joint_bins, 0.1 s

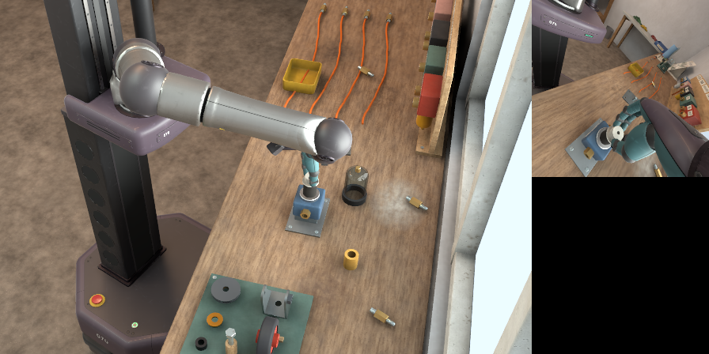R joints 42 62 68 74 -21 89 -108, 531 15 126, 1 0 -100, -61 79 0, 18, tips 14 30 124, 24 62 125, 6 64 126, -10 43 56, -22 42 51. Torso joints 682. Base. Camera 1037 -912 1179, -39 58 -71, 82 57 1

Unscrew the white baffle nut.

122 130 128 124 121 139 112 9 128 128 128 128 128 128 128 128 128 128 128 128 128 128 128 128 128 128 128
